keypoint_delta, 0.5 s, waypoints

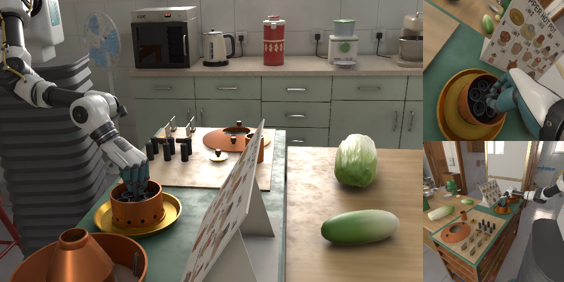R -210 481 944, 0 100 0, 90 0 -44, 5, tips 15 32 124, 16 60 125, 6 45 62, -10 43 56, -22 42 51. Base. Camera 567, -1 36 93, 100 4 0

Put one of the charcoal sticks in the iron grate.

R500494500495501502505501497t500495500i499506500m500497510r500497508l500499507 B500500500
